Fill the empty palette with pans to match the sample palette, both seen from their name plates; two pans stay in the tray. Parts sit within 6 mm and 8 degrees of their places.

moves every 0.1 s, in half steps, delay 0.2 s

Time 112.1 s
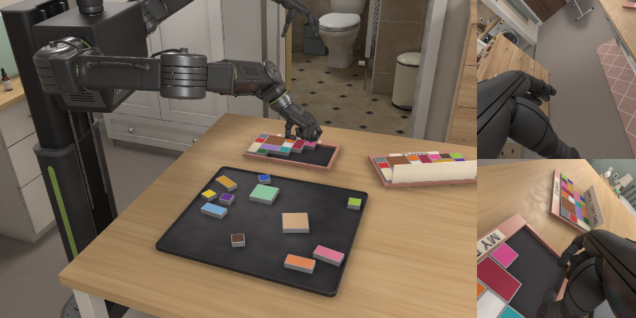C530 R527645518501600500595499468020t514517591i514562592m505537562r491535553l481534548e459576465 L537598612500600500400500503080t513510603i518411604m503410605r489410602l476412586e459564664

R427502364499482503500r500500501
R427500366499482503500l500500501
R427500364499482503500r500499501
R429500365501482502500l500499501
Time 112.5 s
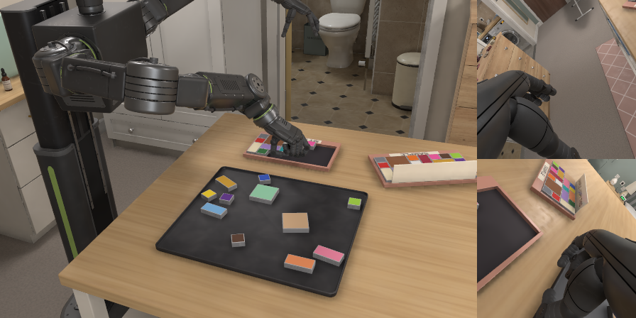C530 R517644497501600500598499478020t514517591i514562592m505537562r491535554l482534549e444575445 L537598612500600500400500503080t513510603i518411604m503410605r489410602l476412586e459564664

R428500363501482502500e375496419
R429502365501484502500e374498432
R429502365500484500500e374500443
R428502367500484500500e370508452
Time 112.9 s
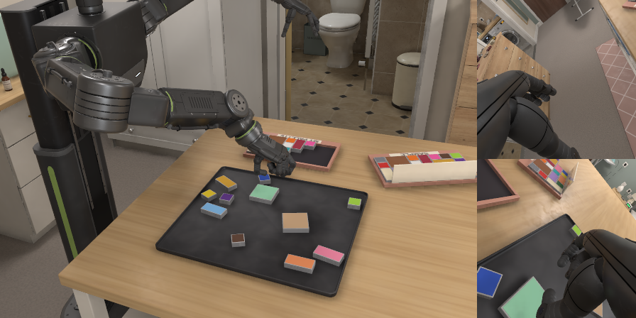C530 R506644476500600500599500488020t514517591i514562592m505537562r491534555l482533550e425574432 L537598612500600500400500503080t513510603i518411604m503410605r489410602l476412586e459564664

R430500367500482500500e369520461
R431502373501482502500
R438504381501482502500
R450514405500484500500
